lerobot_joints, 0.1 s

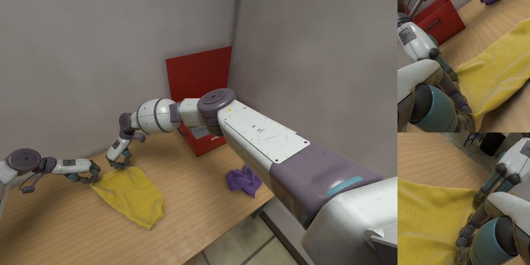R joints 85 -2 -110 55 -50 51 102, 634 268 859, 1 1 -100, -45 89 0, 0, tips 23 52 151, 31 70 154, 6 65 152. L joints 38 68 -47 95 103 -54 -62, 566 404 876, 1 -2 -100, -38 93 -2, 0, tips 22 -51 152, 29 -70 154, 6 -63 152. Torso joints 563. Base. Head -12 45. Camera 114 -17 1546, 69 -15 -71, -21 -98 0
{"right_j1.pos": 85.2, "right_j2.pos": -2.3, "right_j3.pos": -110.3, "right_j4.pos": 55.4, "right_j5.pos": -49.7, "right_j6.pos": 51.3, "right_j7.pos": 101.5, "right_grip.pos": 0, "right_thumb_x.pos": 23.0, "right_thumb_y.pos": 51.6, "right_thumb_z.pos": 151.3, "right_index_x.pos": 30.7, "right_index_y.pos": 70.1, "right_index_z.pos": 153.7, "right_middle_x.pos": 5.8, "right_middle_y.pos": 65.4, "right_middle_z.pos": 151.6, "left_j1.pos": 37.6, "left_j2.pos": 68.0, "left_j3.pos": -47.2, "left_j4.pos": 94.7, "left_j5.pos": 102.9, "left_j6.pos": -53.5, "left_j7.pos": -61.7, "left_grip.pos": 0, "left_thumb_x.pos": 22.0, "left_thumb_y.pos": -51.3, "left_thumb_z.pos": 151.7, "left_index_x.pos": 29.4, "left_index_y.pos": -69.8, "left_index_z.pos": 154.4, "left_middle_x.pos": 6.2, "left_middle_y.pos": -63.1, "left_middle_z.pos": 152.1, "t1.pos": 563.0, "forward.pos": 0.0, "left.pos": 0.0, "turn_left.pos": 0.0, "pan.pos": -12.1, "tilt.pos": 45.0}

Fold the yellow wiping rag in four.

{"right_j1.pos": 86.5, "right_j2.pos": -0.5, "right_j3.pos": -109.7, "right_j4.pos": 58.9, "right_j5.pos": -50.7, "right_j6.pos": 50.2, "right_j7.pos": 104.9, "right_grip.pos": 0, "right_thumb_x.pos": 24.5, "right_thumb_y.pos": 74.3, "right_thumb_z.pos": 141.2, "right_index_x.pos": 29.4, "right_index_y.pos": 53.1, "right_index_z.pos": 146.6, "right_middle_x.pos": 6.3, "right_middle_y.pos": 62.8, "right_middle_z.pos": 150.2, "left_j1.pos": 37.7, "left_j2.pos": 69.0, "left_j3.pos": -47.0, "left_j4.pos": 96.2, "left_j5.pos": 102.9, "left_j6.pos": -53.3, "left_j7.pos": -60.3, "left_grip.pos": 0, "left_thumb_x.pos": 24.4, "left_thumb_y.pos": -75.2, "left_thumb_z.pos": 140.8, "left_index_x.pos": 29.5, "left_index_y.pos": -51.0, "left_index_z.pos": 146.7, "left_middle_x.pos": 6.6, "left_middle_y.pos": -58.6, "left_middle_z.pos": 149.8, "t1.pos": 562.7, "forward.pos": 0.0, "left.pos": 0.0, "turn_left.pos": 0.0, "pan.pos": -12.2, "tilt.pos": 45.0}
